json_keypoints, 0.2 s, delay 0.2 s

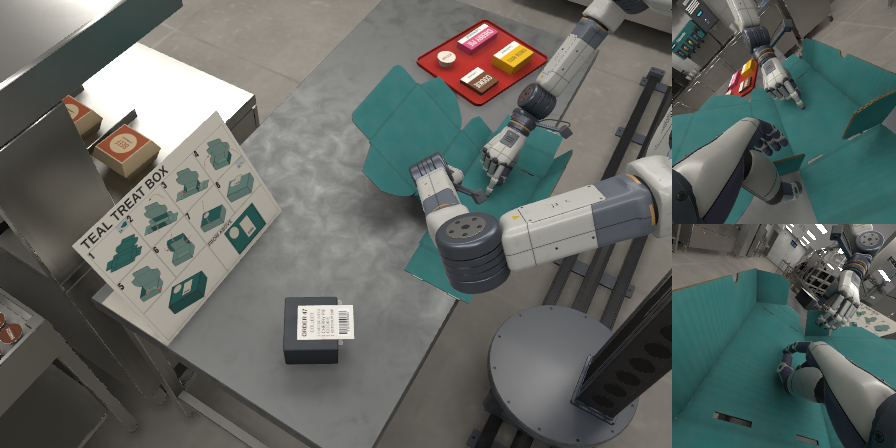R 397 -83 832, 3 26 -97, 17 95 26, 0, tips 33 78 95, 29 110 121, 5 40 64, -10 37 59, -22 37 54. L 458 115 916, 0 2 -100, -2 100 2, 56, tips 15 -11 124, 21 -81 125, 4 -82 125, -13 -81 121, -28 -83 109. Base. Camera 229 964 2010, 31 -50 -81, -85 -53 0
{"right": {"points": [392.8, -114.3, 948.2, 395.2, -92.6, 829.8, 398.6, -73.6, 835.0], "thumb": [33.0, 78.2, 94.8], "index": [28.8, 110.1, 121.1], "middle": [5.5, 39.8, 64.3], "ring": [-9.9, 37.4, 58.7], "little": [-22.1, 37.4, 54.4]}, "left": {"points": [458.2, 112.4, 1036.3, 457.6, 152.7, 917.1, 458.8, 76.7, 915.6], "thumb": [15.0, -10.7, 124.5], "index": [20.9, -81.4, 125.4], "middle": [4.3, -82.1, 125.1], "ring": [-12.8, -80.6, 121.4], "little": [-27.8, -82.7, 109.0]}, "base": [0.0, 0.0, 0.000]}

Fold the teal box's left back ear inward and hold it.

{"right": {"points": [390.9, -113.4, 939.5, 393.0, -96.9, 820.2, 396.4, -77.7, 824.6], "thumb": [32.8, 78.2, 94.7], "index": [28.2, 90.6, 126.1], "middle": [5.4, 40.1, 64.8], "ring": [-10.0, 37.4, 58.6], "little": [-21.9, 37.4, 54.3]}, "left": {"points": [459.3, 112.0, 1032.4, 458.9, 149.6, 913.1, 460.1, 79.1, 911.7], "thumb": [15.2, -13.7, 124.5], "index": [20.9, -79.4, 125.4], "middle": [4.3, -80.0, 125.5], "ring": [-12.5, -81.0, 121.3], "little": [-27.8, -82.8, 108.9]}}
